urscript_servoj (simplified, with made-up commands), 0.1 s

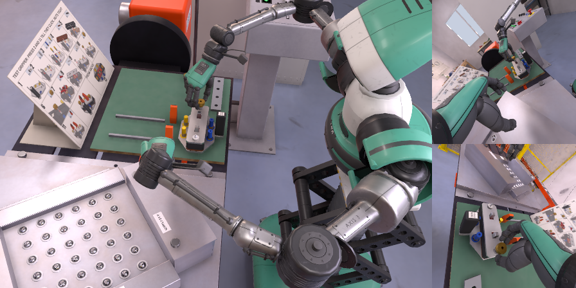R joints 108 77 -103 113 100 -49 -19, 490 -243 91, -1 -1 -100, 64 77 -1, 31, tips 15 24 124, 24 70 126, 7 71 125, -10 40 65, -21 39 59. L joints 99 47 -84 81 130 -67 -61, 561 116 178, 1 -21 -98, -4 98 -21, 67, tips 15 -6 125, 24 -88 126, 6 -88 125, -10 -40 66, -21 -39 59. Torso joints 203. Base. Camera 480 752 951, -4 -68 -73, -100 -2 7
right: servoj([1.8801, 1.3398, -1.8044, 1.9751, 1.7453, -0.8536, -0.3237])
right: rq_move(172)
right: set_thumb([0.015, 0.024, 0.124])
right: set_index([0.024, 0.070, 0.126])
right: set_middle([0.007, 0.071, 0.125])
right: set_ring([-0.010, 0.040, 0.065])
right: set_little([-0.021, 0.039, 0.059])
left: servoj([1.7307, 0.8261, -1.4616, 1.4134, 2.2653, -1.1769, -1.0573])
left: rq_move(77)
left: set_thumb([0.015, -0.006, 0.125])
left: set_index([0.024, -0.088, 0.126])
left: set_middle([0.006, -0.088, 0.125])
left: set_ring([-0.010, -0.040, 0.066])
left: set_little([-0.021, -0.039, 0.059])
set_torso([0.203])
set_base([0.000, 0.000, 0.0000])

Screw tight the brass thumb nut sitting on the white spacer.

right: servoj([1.8983, 1.2410, -1.8203, 1.7936, 2.0912, -1.0147, -0.9135])
right: set_ring([-0.010, 0.040, 0.066])
left: servoj([1.7382, 0.8282, -1.4589, 1.4169, 2.2655, -1.1806, -1.0519])
left: rq_move(75)
left: set_ring([-0.010, -0.040, 0.065])
set_torso([0.200])
set_base([0.000, 0.000, 0.0003])
